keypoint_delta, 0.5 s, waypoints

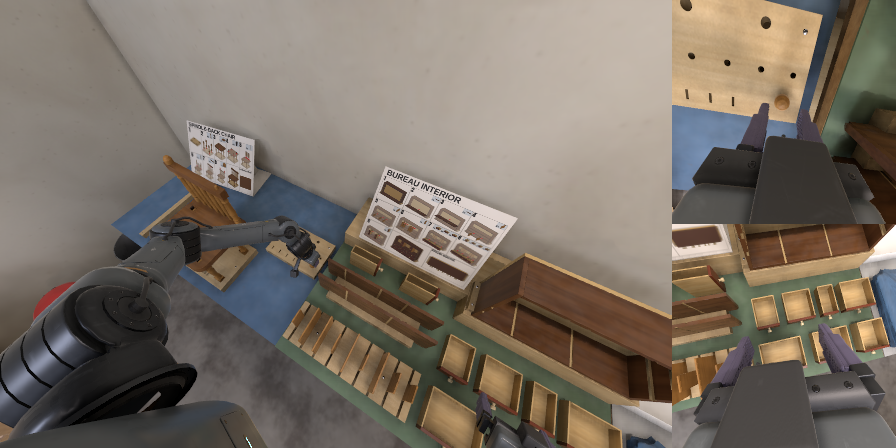R 352 611 -75, 45 80 39, 81 -18 -56, 94. L -104 898 402, 9 98 15, 86 0 -52, 42. Base. Head 46 57. Camera 996, 0 84 54, 100 0 0

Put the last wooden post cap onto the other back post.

R500500500 L501549506 E500500
